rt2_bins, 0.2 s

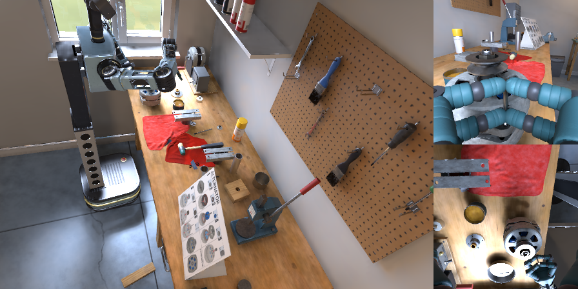R 394 -111 317, 0 0 -100, -99 11 0, 112, tips 18 -87 118, 19 89 117, -19 89 117, -19 -88 118. L 308 130 123, 26 -97 0, -97 -26 -1, 0, tips 19 7 108, 19 -7 108, -19 -6 108, -19 6 107. Base. Camera -85 -1414 1281, 41 55 -72, 89 -42 19

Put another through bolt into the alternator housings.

0 128 128 128 128 128 128 0 128 128 128 128 128 128 128 128 128 128 128 128 129 128 126 128 128 128 255 128 126 126 128 130 126 128 130 126 128 125 125 128 128 128
